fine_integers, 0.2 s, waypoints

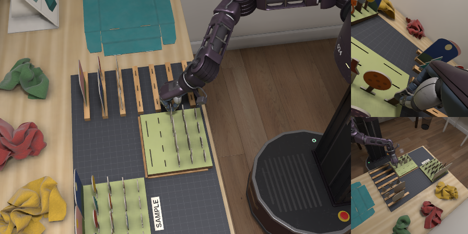R 618 -35 81, 2 1 -100, 98 -18 2, 0, tips 12 30 105, 14 42 105, 5 37 57, -8 35 51, -18 34 46. Base. Camera 727 744 1206, -9 -55 -83, -99 16 0
61784,-3528,8090,24011,20105,364,0,1242,3010,10519,1419,4221,10523,543,3693,5706,-846,3486,5127,-1815,3382,4593,0,0,0

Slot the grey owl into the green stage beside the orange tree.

61779,-3546,8004,24013,20106,354,173,1242,2510,10519,1319,4821,10623,541,3694,5696,-853,3499,5122,-1786,3382,4577,9,-10,0
